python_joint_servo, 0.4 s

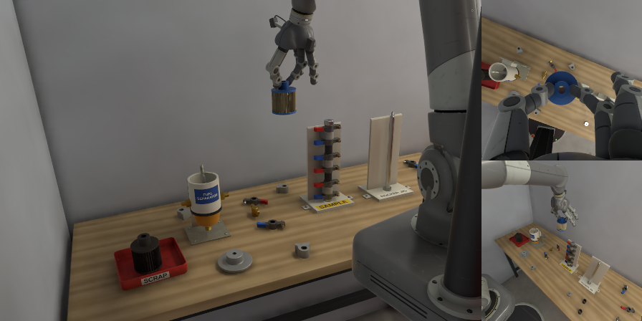R joints 23 11 18 90 -17 68 56, 662 -52 424, 38 5 -92, 15 -99 1, 25, tips 0 -25 175, 30 98 175, 0 23 177, -30 99 175. Torso joints 751. Camera -330 645 642, 82 -44 -36, -49 -87 -6
arm.servo_j([0.396, 0.186, 0.309, 1.570, -0.290, 1.187, 0.982])
arm.gripper.move(0.025)
arm.move_thumb(0.000, -0.025, 0.175)
arm.move_index(0.030, 0.098, 0.175)
arm.move_middle(0.000, 0.023, 0.177)
arm.move_ring(-0.030, 0.099, 0.175)
torso.move(0.751)

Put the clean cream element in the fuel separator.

arm.servo_j([0.327, 0.179, 0.437, 1.593, -0.351, 1.171, 1.124])
arm.gripper.move(0.010)
arm.move_thumb(0.000, -0.004, 0.167)
arm.move_index(0.030, 0.098, 0.176)
arm.move_middle(0.000, -0.008, 0.163)
